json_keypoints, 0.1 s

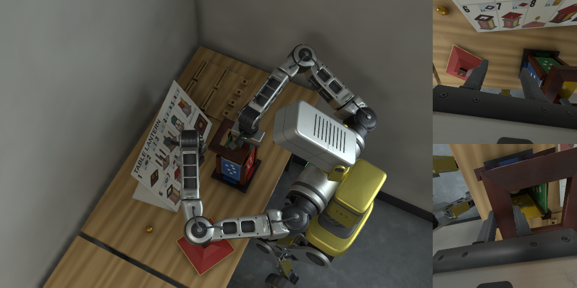R 350 25 204, 0 0 -100, 99 16 0, 30. L 450 220 238, 0 0 -100, 0 -100 0, 60. Base. Camera -67 761 1856, 28 -36 -89, -81 -59 -1
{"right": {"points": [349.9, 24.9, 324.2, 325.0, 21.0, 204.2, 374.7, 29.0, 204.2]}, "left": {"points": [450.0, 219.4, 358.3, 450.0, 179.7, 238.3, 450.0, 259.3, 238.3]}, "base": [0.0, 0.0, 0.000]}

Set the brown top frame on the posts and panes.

{"right": {"points": [327.5, 34.6, 321.2, 318.6, 32.5, 201.1, 338.4, 35.7, 201.3]}, "left": {"points": [449.6, 219.4, 358.4, 449.7, 179.7, 238.4, 449.7, 259.3, 238.4]}, "base": [0.1, 0.0, 0.000]}
